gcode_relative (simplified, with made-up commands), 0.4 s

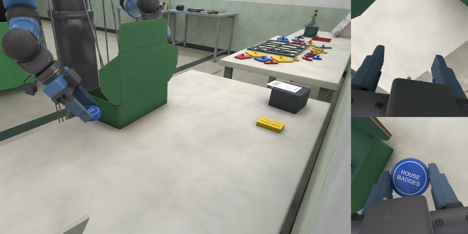R 416 -160 93, 24 53 -81, 83 -54 -11, 55. L 242 234 142, 12 28 -95, -76 -60 -27, 72. Base. Camera 1044 -367 408, -68 57 -47, 62 78 4

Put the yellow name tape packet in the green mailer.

T1 G91 G1 X0.0 Y0.0 Z0.0 A0.0 B0.0 C0.0 S47.4
T2 G91 G1 X48.9 Y112.9 Z-5.9 A13.3 B-8.2 C11.0 S72.4
